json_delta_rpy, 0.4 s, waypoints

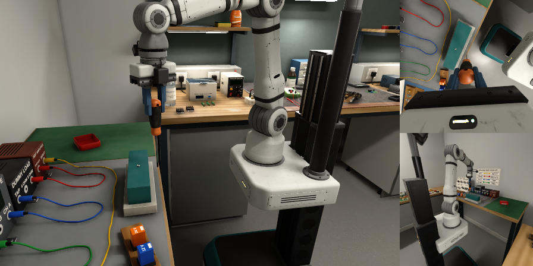R 473 184 254, 1 0 -100, -85 -53 -1, 31. Base. Camera 479 882 481, -17 -90 -39, -98 17 2

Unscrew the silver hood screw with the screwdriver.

{"arm": {"position": {"x": 19.7, "y": -3.5, "z": 25.0}, "rotation": {"roll": 0.4, "pitch": 0.1, "yaw": -46.4}, "grip": 0.19}, "base": {"forward": 0.6, "left": 0.0, "turn_left": 0.0}}
